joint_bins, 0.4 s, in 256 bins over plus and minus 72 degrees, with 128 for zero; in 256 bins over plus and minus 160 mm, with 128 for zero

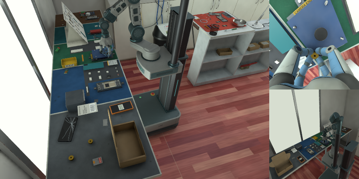R joints 64 -59 -3 139 0 44 167, 381 -169 52, 0 0 -100, -99 -15 0, 19, tips 0 -16 156, 19 0 158, 0 21 158, -19 0 157. Torso joints 580. Base. Camera 587 1129 933, -23 -66 -71, -95 33 0

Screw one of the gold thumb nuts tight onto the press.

131 124 130 126 128 128 82 44 128 114 133 153 126 140 128 154 141 103 126 140 128 128 128 128
